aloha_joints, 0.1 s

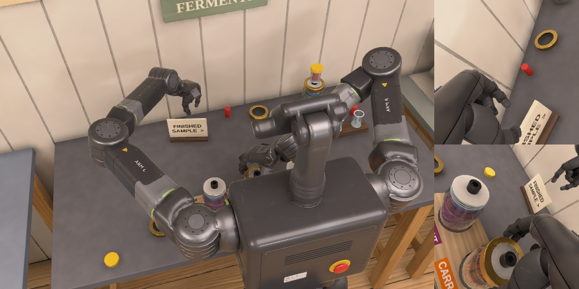R joints 107 23 -109 141 50 -68 92, 288 8 138, -1 0 -100, 79 61 -1, 80, tips 16 0 124, 24 95 126, 6 94 125, -10 40 66, -22 40 59. L joints 99 33 -104 72 104 -46 -10, 619 137 154, 0 1 -100, -71 70 0, 18, tips 15 -23 124, 16 -69 126, 7 -43 74, -10 -40 66, -21 -39 59. Torso joints 301. Base. Camera -426 250 1134, 65 -12 -75, -23 -97 -5
[1.721, 0.580, -1.809, 1.256, 1.818, -0.800, -0.176, 0.19, 0.015, -0.023, 0.124, 0.016, -0.069, 0.126, 0.007, -0.043, 0.074, -0.010, -0.040, 0.066, -0.021, -0.039, 0.059, 1.859, 0.407, -1.901, 2.458, 0.866, -1.184, 1.605, 0.83, 0.016, 0.000, 0.124, 0.024, 0.095, 0.126, 0.006, 0.094, 0.125, -0.010, 0.040, 0.066, -0.022, 0.040, 0.059, 0.301, 0.000, 0.000, 0.000]

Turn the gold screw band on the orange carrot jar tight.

[1.710, 0.578, -1.811, 1.249, 1.818, -0.793, -0.182, 0.19, 0.015, -0.023, 0.124, 0.015, -0.069, 0.126, 0.006, -0.043, 0.074, -0.010, -0.041, 0.065, -0.021, -0.039, 0.058, 1.923, 0.521, -2.012, 2.379, 0.983, -0.743, 1.041, 0.84, 0.015, 0.000, 0.124, 0.024, 0.095, 0.126, 0.006, 0.095, 0.126, -0.010, 0.040, 0.066, -0.021, 0.040, 0.059, 0.306, 0.000, 0.000, 0.000]
